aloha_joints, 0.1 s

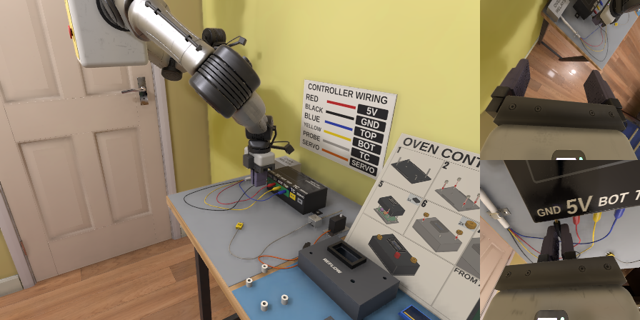R joints 24 65 -68 110 51 -63 49, 331 -367 49, 0 0 -100, 0 -100 0, 8. L joints 50 27 -58 121 -117 79 19, 426 -11 326, 11 -59 -80, -87 -45 21, 94. Torso joints 572. Base. Camera -116 -1053 460, 45 81 -38, 87 -49 -1
[0.866, 0.463, -1.010, 2.111, -2.034, 1.375, 0.328, 1.00, 0.426, 1.141, -1.189, 1.915, 0.884, -1.105, 0.852, 0.09, 0.572, 0.000, 0.000, 0.000]

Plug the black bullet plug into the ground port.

[0.866, 0.463, -1.010, 2.111, -2.034, 1.375, 0.327, 1.00, 0.430, 1.138, -1.187, 1.910, 0.887, -1.107, 0.846, 0.00, 0.572, 0.000, 0.000, 0.000]
